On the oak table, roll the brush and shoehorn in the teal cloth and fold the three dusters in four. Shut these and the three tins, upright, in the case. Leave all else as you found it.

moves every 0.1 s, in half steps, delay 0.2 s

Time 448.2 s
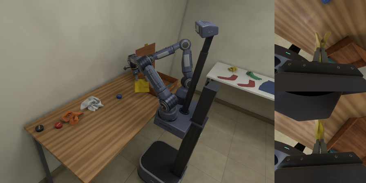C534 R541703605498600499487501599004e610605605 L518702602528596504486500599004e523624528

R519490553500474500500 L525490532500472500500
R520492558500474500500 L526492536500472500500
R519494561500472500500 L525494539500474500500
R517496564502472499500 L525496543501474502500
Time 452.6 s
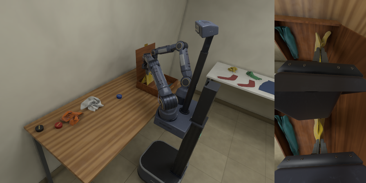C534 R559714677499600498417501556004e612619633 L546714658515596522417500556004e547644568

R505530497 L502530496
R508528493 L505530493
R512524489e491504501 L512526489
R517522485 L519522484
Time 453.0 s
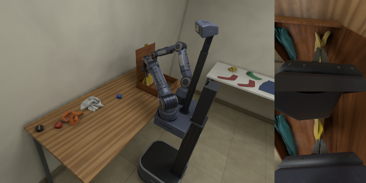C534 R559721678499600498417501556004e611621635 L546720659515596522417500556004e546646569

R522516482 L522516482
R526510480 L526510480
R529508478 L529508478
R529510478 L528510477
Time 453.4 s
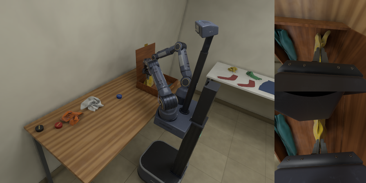C534 R562726675499600498417500556004e611621634 L549726656515596523417500556004e546645568

R527512479501500502500 L526512478
R524514481502500503500 L524514481501500502500
R522516482505500504500 L522516482505498504500
R520518483505500504500 L522518482506498506500
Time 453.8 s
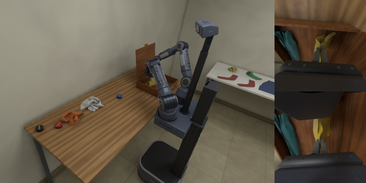C534 R568729671499600499417500556004e614618633 L555728652515596523417500556004e548641566

R519520484503500505500 L520522483504500507500
R521522485504500507500 L519522484503500505500
R520522483504500507500 L519522484503500505500
R519522484506500506500 L520522483504500507500
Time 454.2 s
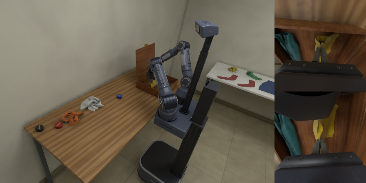C534 R573733668496600501418496556004e617617632 L559733649511596526417495556004e550638565

R520522486506500506500 L519522484504500507500
R520522486504500507500 L518522487507500508500
R519522484504500507500 L518522487507500508500
R517522485507500508500 L519524484504498507500
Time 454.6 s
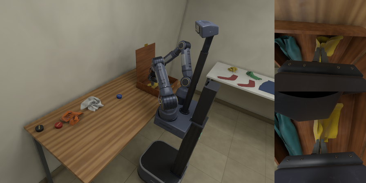C534 R577738666491599505418490556004e618617633 L563738646507596528417490556004e554636566

R517524485507500508500 L519524484504498507500
R517524485505500509500 L519524484505500509500
R518524487504500507500 L517522485505500509500
R517524485506500506500 L517524485506500506500
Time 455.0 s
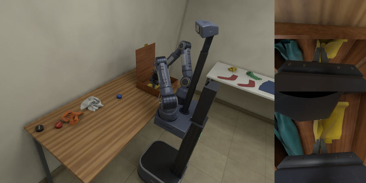C534 R580743663486599508419483556004e619617634 L567743644502595532418484555004e560635567

R515522486506500506500 L515522486506500506500
R514518487504500507500 L514520487504500507500
R511514491503500505500 L511516491
R508510493 L508512493502500503500
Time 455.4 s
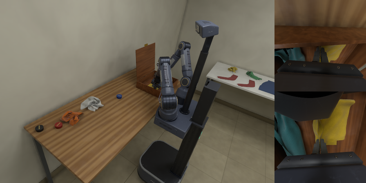C534 R584749660481597512420478555004e619619636 L571749641498593535419477554004e568635568

R502504496
hold
R501500497
hold
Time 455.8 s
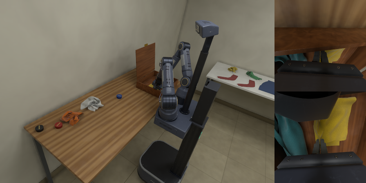C534 R585751659479597513420475555004e619620637 L572751641495593537420474554004e572636569

hold
R504498495 L505498493
R509496492 L508498491
R511494491 L510496490
R511494491 L511494491
R509494492 L511494491
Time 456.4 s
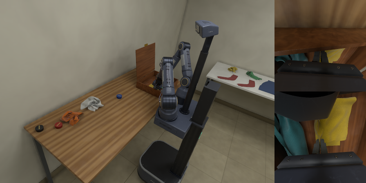C534 R587751659479597513420475555004e620620636 L573751640495593537420474554004e574635568

R509494492501500502510 L509494492500500500510
R506494494 L506494494
R502494496500498500524 L502494496500500500524
R501492497 L501492497
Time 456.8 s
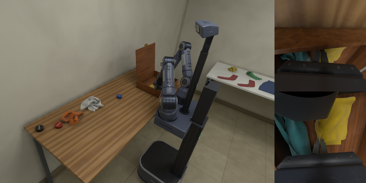C534 R588750658478597513420475555004e621619636 L575750638495593537420475554004e575634568

R501490497502500499526 L500490496500500500525
R504480495 L502482492
R506470494 L502472487
R508464493 L503464485
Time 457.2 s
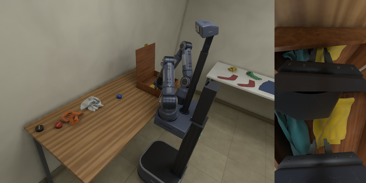C534 R589749657479597513420475555030e622618635 L576749638495593536420475554029e575633567

R509466492 L503466485500500500503
R508466493 L502466487
R506464494500500500503 L502466487
R498462497498500497500 L496462489498500497500
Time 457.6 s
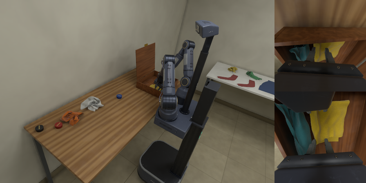C534 R590742656479597513420475555030e629613628 L576742635495593536420475554032e574627562

R492460498496500493504 L488460495494498494500
R487458501495500491500 L483458498491498492500
R487460501494500490500 L485460497491500492500
R488460503494500490500 L483458498492500491500
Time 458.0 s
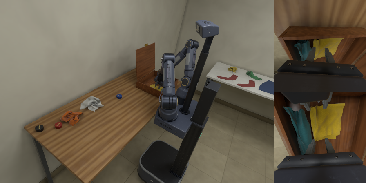C534 R590735656481597512420478555034e632610624 L575735634497594535419477554032e571624559

R487460501495500491500 L485458497492498491503e471494487
R487460501495500491500 L485458497492498491500
R488462500495500491500 L487462498493500492500
R493476500 L490476499495500496500
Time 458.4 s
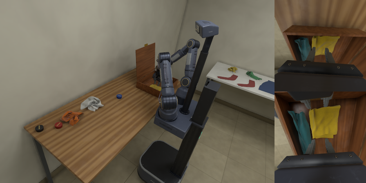C534 R587725657489599507418487556034e634608620 L571725634504596528417488555032e561622555

R499492498501500497500
L501498497
L501500497500500500500
hold
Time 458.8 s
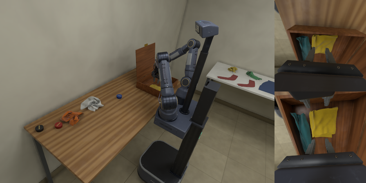C534 R586721658492600506418490556034e634607620 L569721634506597525417491555035e559621554

hold
hold
B501502500
B502509500
R498498497 L500498496 B504519500
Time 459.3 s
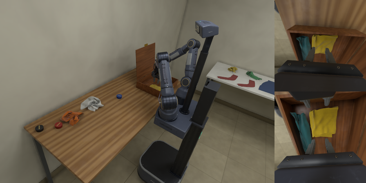C534 R586722658492600506418490556034e634607620 L569721634507597525417492555035e559622554

R496496493500500500500 B507530500
B509540500
R498498497 B511547500
B513555500
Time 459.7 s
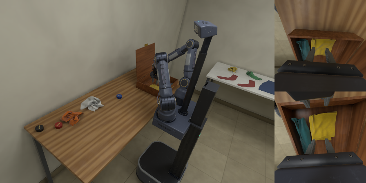C534 R580722652492600506418490556034e628607614 L564721629506597525417491555035e553621549

B514560500
B514564500
B515567500
B516568500
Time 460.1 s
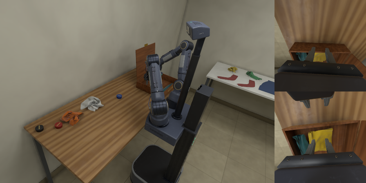C534 R563721637492600506418490556034e611607599 L546721614507597525417492555035e536621533

B515565501
B515564501
B513559500
B512551500
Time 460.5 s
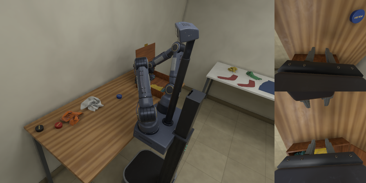C534 R541721617492600506418490556034e589607579 L525721594507597525417492555035e515622514

B510544500
B509537500
B506528500
B504516500
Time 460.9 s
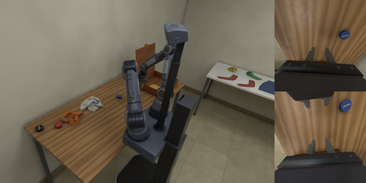C534 R524721601492600506418490556034e572607564 L508721578507597525417492555035e498622498

hold
hold
hold
hold
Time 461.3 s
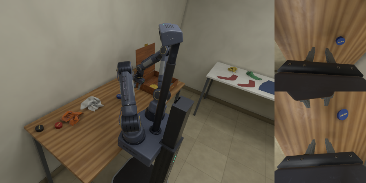C534 R518721596492600506418490556034e566607558 L502721572507597525417492555035e492622493

hold
R489494493500500500511 L486494487500500500510
R481490490 L469490479499500503500
R467486487501500502500 L450486469
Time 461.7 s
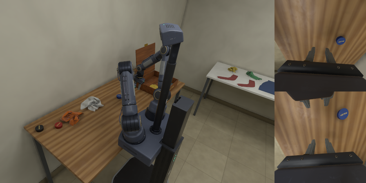C534 R518721596492600506418490556034e566607558 L502721573506597525417492555035e492622493

R459484485 L441486462499500503500
R455486482 L437488463498500504500
R453488483501500502500 L435488464498500504500
R450490485 L435490464498498504500
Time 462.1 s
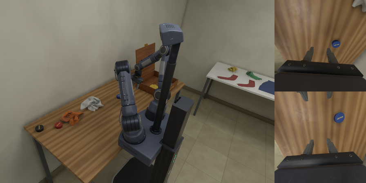C534 R512719594491599506418490556045e564607558 L493719567505597524417491555045e487619488

R451490487 L435492464498498504500
R450492485501500502500 L433492465498500504500
R448494486 L435494464498500504500
R446494487 L436496465
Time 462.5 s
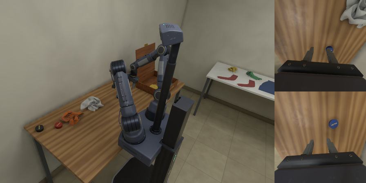C534 R501717591491599506418489556045e559608559 L479717560502597523417489554045e481617482

R446494487501500502500 L434496466498500504500
R446496487 L434496469498500504500
R445498488502500503500 L436498470498500504500
R445498488 L436500470498498504500
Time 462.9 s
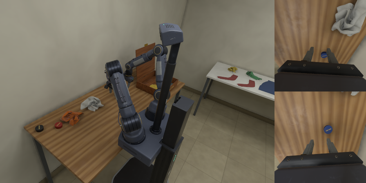C534 R490716589490599507418488556045e552610560 L464716554500598521417488555045e475616476

R443498489 L435498468499498505500
R440498489503500501500 L434498469499500505500
R440502489504500502500 L435502471498500504500
R438504490502500503500 L436506473496500505500
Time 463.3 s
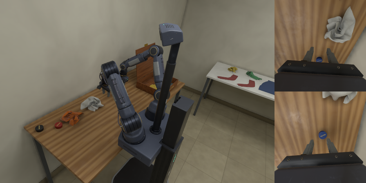C534 R477716587489599507418487556045e544612561 L450716548497598519417487554045e470617472

R437508491502500503500 L434508474496500505500
R435512492502500503500 L434512474496500505500
R433516493502500503500 L433516472496500505500
R431518494 L434520474497500506500
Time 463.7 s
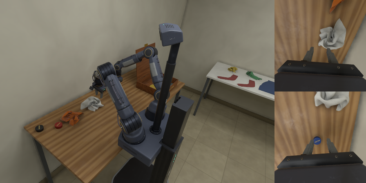C534 R464717586487599509419484556045e534616561 L436717542494598517418485555045e465619470

R430520495502500503500 L433522476495500507500
R428522496503500505500 L433522476494498506500
R430524495 L434524478496500505500
R432524495502500503500 L438524481498500504500
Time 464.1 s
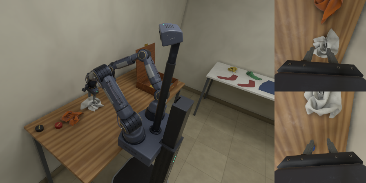C534 R449721585486598510419483556045e523623561 L421722537490599514418484555045e460623470

R440522496 L447522485498500504500
R454516497502500503500 L461516488498500504500
R468512497 L473512490498500504500
R484504500 L486506492
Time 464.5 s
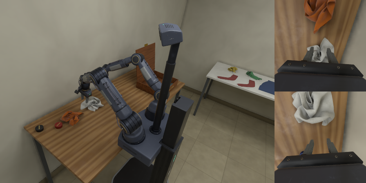C534 R434727584484598511419480556045e511632560 L408727534488599511419483556045e454629471

R496500500
hold
hold
hold
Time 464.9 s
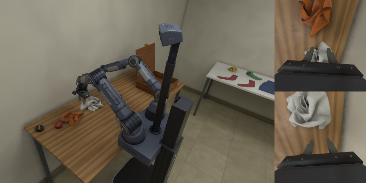C534 R430728584483598512419479555045e508636560 L404729532486599510419483556045e452631472

hold
L504498502
hold
L503498501
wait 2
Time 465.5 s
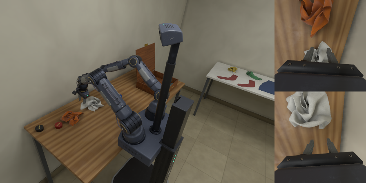C534 R430729584483598512419479555045e508636560 L404729533486599510419483556045e452631472

R499504498500500500497 L501504502499506498497
R496510498499500498500 L500510504497516499500
R493516495498500497500 L500518507495524499500
R490518494498500497500 L499520510494530497500
R490522494498500497500 L499522510494532494500
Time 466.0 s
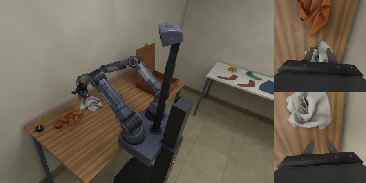C534 R429730584484598512419480555041e507637560 L404730533487599510422484560045e451632473

R488522495496500498500 L500522512494532494500
R487522494496500498500 L500522512493532495500
R489520493497500495500 L499524510494532497500
R490520494497500495500 L501524509494532497500
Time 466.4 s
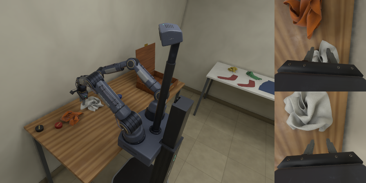C534 R426734583486599510419483556042e504642560 L403735536493599507437490577042e448639475

R490520494498500497500 L501522509494532497500
R491520496498500497500 L499520510495530496500
R490516494 L498518508495526496500
R493514495499500498500 L499514505495520496500
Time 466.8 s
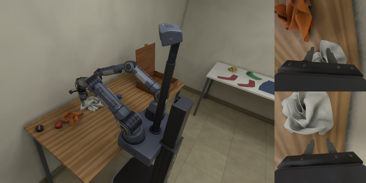C534 R423740582490599507418488556042e499650560 L403741538497600503460496591042e444648479

R496508498 L503508505496514498500
R499504498 L504504502500508500500
L503500501
L501498497500500500500
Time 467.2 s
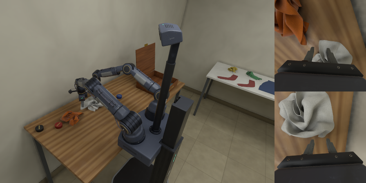C534 R422742582491599506418489556042e497653559 L402744540500600500472500596042e443652481

hold
L502498499
L502498499
R502504499499500498500 L502504499
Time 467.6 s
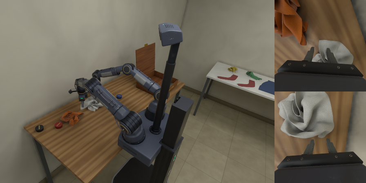C534 R421743582491599506418489556042e497654559 L402744540500600500473500596042e443653481

R501510497498500497500 L502510499
R499520498496500498500 L502518499
R498524497496500498500 L502524499
R498526497497500495500 L502526499
R496524498498500497500 L502524499
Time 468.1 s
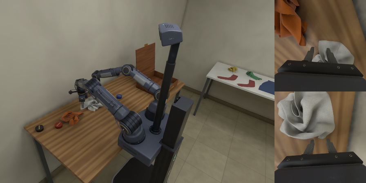C534 R421746581493600504418492557042e495659559 L402747540500600500473500596042e443655481

R498524497498500497500 L502522499
R498520497498500497500 L503520498
R498516497498500497500 L503516498
R499510498 L502510499
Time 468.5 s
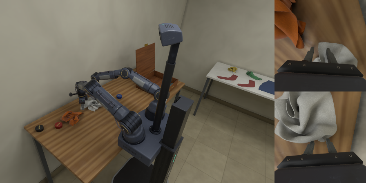C534 R420751581496600503418495557042e493664559 L402752540500600500473500596042e442657482

R502506499 L502504499
hold
hold
hold
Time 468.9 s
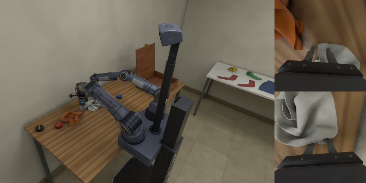C534 R419754581498600502418497557042e492669558 L402754540500600500473500596042e442659483

L502500499
R503502498 L502502499
R503504498 L502504499
R503504498 L502504499
R503504501 L502504499
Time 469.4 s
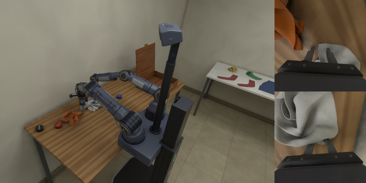C534 R419754581497600502418497557042e492669558 L402755540500600500473500596042e442659483

R503504501 L502504499
R502504499500500500495 L503506501499500503494
R500504500 L501506502
R498506501500500500490 L502506503500500500489
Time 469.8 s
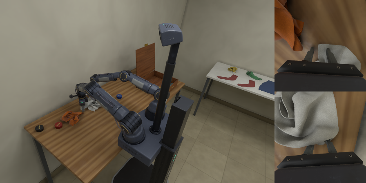C534 R419755581497600502418497557042e492670558 L402756540500600500473500596042e442660483

R498506504 L502506503
R498506501500500500495 L504506502499500498496
R498506501 L502504503
R500506500499500498495 L502504503499502498494
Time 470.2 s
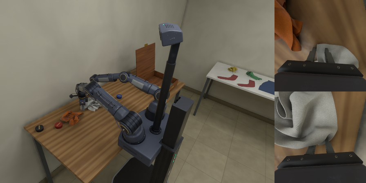C534 R418756582497600502418496557026e491673558 L402756541499600501473499596027e442661484

R499506503 L501506506
R499506503500500500495 L502506503500500500496
R499504503 L502504503
R501504502499500498494 L502504503497500499494
